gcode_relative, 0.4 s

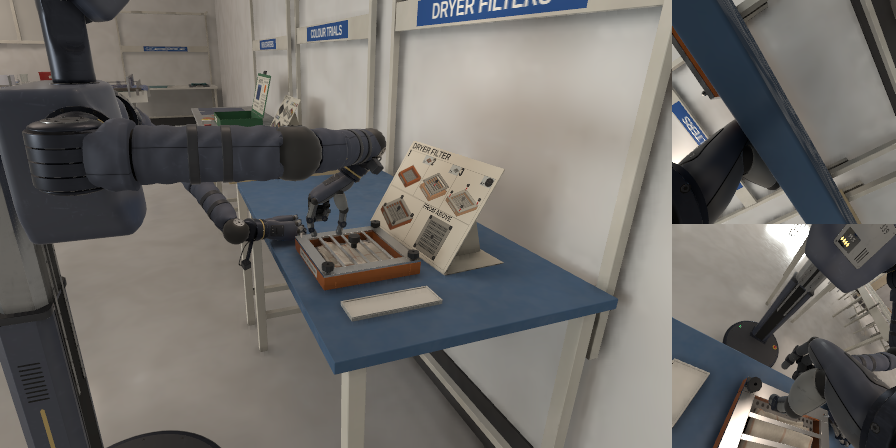R 520 -39 1003, 0 0 -100, -100 9 0, 27, tips 14 17 124, 15 76 125, 6 43 74, -10 41 65, -22 39 60. L 529 314 874, 57 80 -19, -82 58 0, 14, tips 15 -26 124, 15 -68 125, 7 -44 67, -10 -41 60, -21 -40 54. Base. Camera 236 -964 1388, 29 89 -36, 95 -31 0

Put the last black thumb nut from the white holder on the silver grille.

T2 G91 G1 X0.0 Y0.0 Z0.0 A0.0 B0.0 C0.0 S20.0
T2 M100 (thumb) -0.1 6.6 0.3
T2 M100 (index) -0.4 -6.7 0.3
